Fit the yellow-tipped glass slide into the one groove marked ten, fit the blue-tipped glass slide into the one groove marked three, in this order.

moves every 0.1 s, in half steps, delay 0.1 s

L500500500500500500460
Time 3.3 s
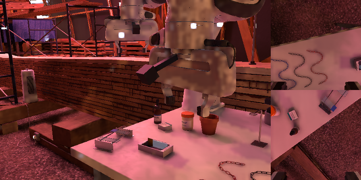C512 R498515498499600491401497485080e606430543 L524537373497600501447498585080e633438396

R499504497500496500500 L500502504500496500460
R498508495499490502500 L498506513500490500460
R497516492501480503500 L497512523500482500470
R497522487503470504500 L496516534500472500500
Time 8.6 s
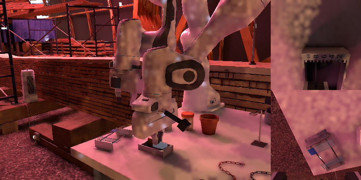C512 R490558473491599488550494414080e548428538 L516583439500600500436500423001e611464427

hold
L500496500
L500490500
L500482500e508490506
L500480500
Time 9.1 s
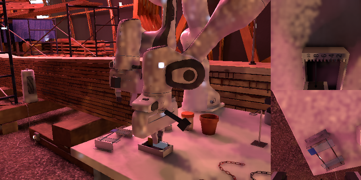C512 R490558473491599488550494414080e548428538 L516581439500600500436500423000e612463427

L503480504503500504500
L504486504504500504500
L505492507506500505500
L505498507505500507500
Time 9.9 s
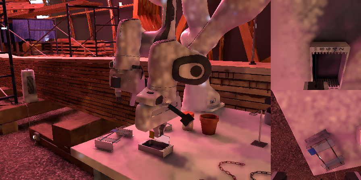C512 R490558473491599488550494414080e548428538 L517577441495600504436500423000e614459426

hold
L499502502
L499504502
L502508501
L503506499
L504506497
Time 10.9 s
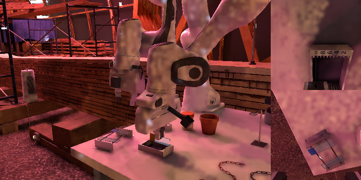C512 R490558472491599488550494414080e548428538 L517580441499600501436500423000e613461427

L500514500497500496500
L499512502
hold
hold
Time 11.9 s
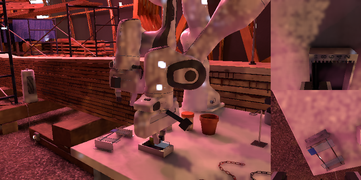C512 R489558473491599488550494414080e548428538 L517583441501600500436500423016e612463428

hold
hold
L500490500
L500480500
L499464502
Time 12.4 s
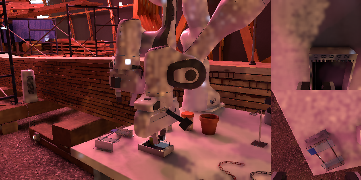C512 R490558473491599488550494414080e548428538 L517581441500600500436500423016e613462428

L502452501500500500500
L501436503501502503500
R500500500500498500500 L501428503501506507508
R499506497500494500500 L503430508504512513500
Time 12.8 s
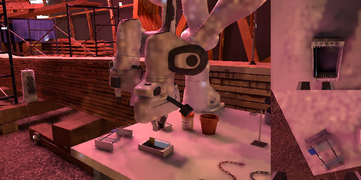C512 R489558473491599488551494414080e548428538 L517568441497600501435499424020e618454426

R498512495499488502500 L504436513506518519500
R496520491501478503500 L505442516507522522500
R493526487502470505500 L504444518508522524500
R493532487502468505500 L504446513507522526500
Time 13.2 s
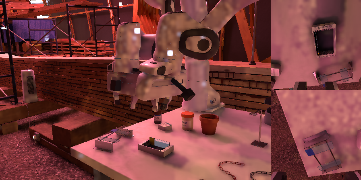C512 R488563470490599487566497425080e542431537 L519553445479597509424489436024e626445423

R494532486500468504500e455522495 L505446516509522527500
R494530486500468504500 L504444518510522525500
R495530488501470503500 L505444516508522524500
R496522489501476503500 L504444518508522524500
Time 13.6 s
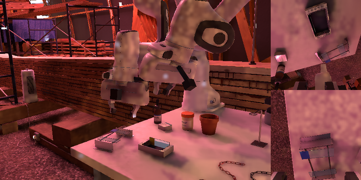C512 R487569468491599486581499441080e534436535 L520542448464592518418478448024e633438418

R496516494499484502500 L504446518508522524500
R498506495499492502500 L505444516508522524500
L505444516510522525500e523484480
L504444518510522525500
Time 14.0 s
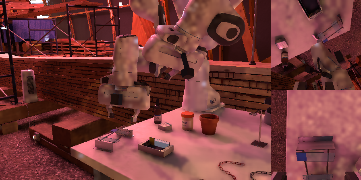C512 R487571467491599486585500447080e532437534 L521528452450580533415463462024e639434413

L506446519508524524500
L507446517508522524500
L505448516509520522500
L503458515507518517500
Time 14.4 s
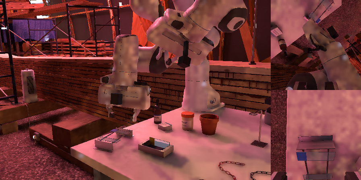C512 R487571467491599486585500447080e532437534 L522518456443569544418450472024e643431408

L502472510504512511500
L502486505503506504500
hold
hold
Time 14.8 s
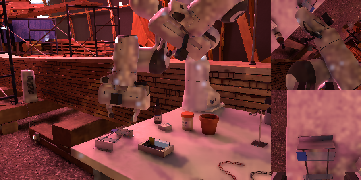C512 R487571467491599486585500447080e532437534 L523514457442566548419447475024e645430407

hold
R499510497
R497520496
R496528494
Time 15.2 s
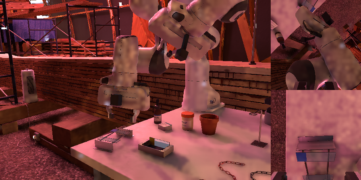C512 R486574466491599486585500447080e530438533 L523514457442566548419447475024e645430407

R495532493
R498532495
R499526497
R499520497
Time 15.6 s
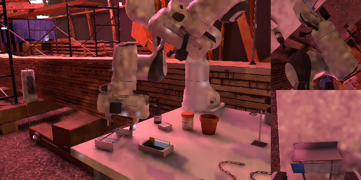C512 R486580465491599486585500447080e526443529 L523514457442566548419447475024e645430407

R498518499
R499514497
R501510498
R500504500
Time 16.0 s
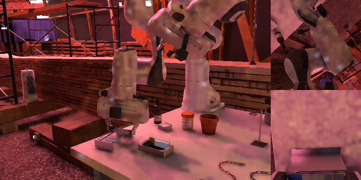C512 R486583465491599486585500447080e525445526 L523514457442566548419447475024e645430407

hold
hold
R500500500500500500490
hold
hold
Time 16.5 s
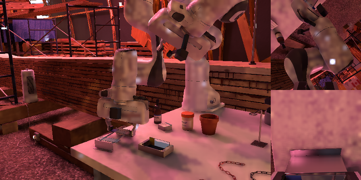C512 R485583465491599486585500447078e525445526 L523514457442566548419447475024e645430407

R500500500500500500492
hold
hold
R500494500
R500486500
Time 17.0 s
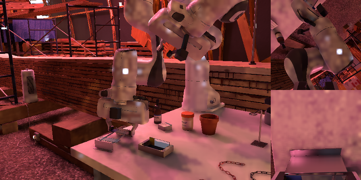C512 R485583465491599486585500447074e525445526 L523514457442566548419447475024e645430407

R500466500
R503452499499496497500
R506444496496490494500
R512446499492484489500
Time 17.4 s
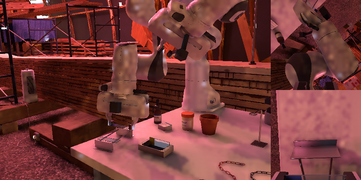C512 R486574464493598484587498450074e528439534 L523514457442566548419447475024e645430407

R516454499490478484500
R517464497489472481500
R521470495488470480500
R520468497488472480500
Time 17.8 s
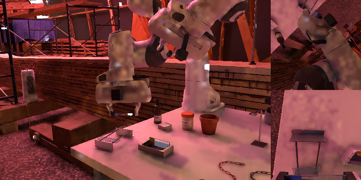C512 R490566464506597478593486466074e527438547 L523514457442566548419447475024e645430407

R520468497488472480500
R520466497487472482500
R521466497488472480500
R520466497488470480500
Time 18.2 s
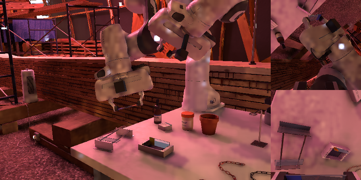C512 R494559464524593473595472488074e524440560 L523514457442566548419447475024e645430407

R519468498488470480500e474530552
R519468498489472481500e474532547
R519468498489472481500e477530537
R521468499488470480500
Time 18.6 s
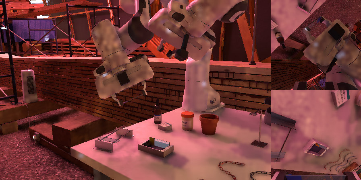C512 R499552463542586472591459512074e519446569 L523514457442566548419447475024e645430407

R519466498488470480500
R519466498489470481500
R521468499489470481500
R521468499489472481500
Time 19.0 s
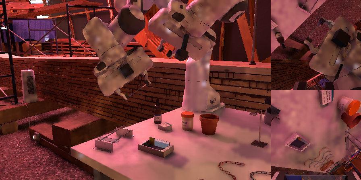C512 R504544463562576478577449538074e515452574 L523514457442566548419447475024e645430407

R521468499489472481500
R519468498489470481500
R521468499489470481500
R521468499489470481500
